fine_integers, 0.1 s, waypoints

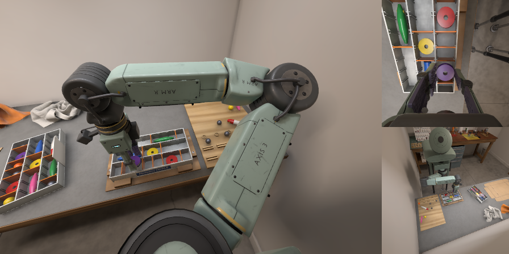R 506 96 877, 0 0 -100, -100 0 0, 39. Base. Head -14 46. Camera 234 -19 1261, 67 -17 -72, -24 -97 0
50579,9624,87653,22254,-22172,97,3862,0,0,0,-2454,8034

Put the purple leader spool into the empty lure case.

50601,9756,86890,22390,-22143,-63,3380,48,-18,9,-2316,7964
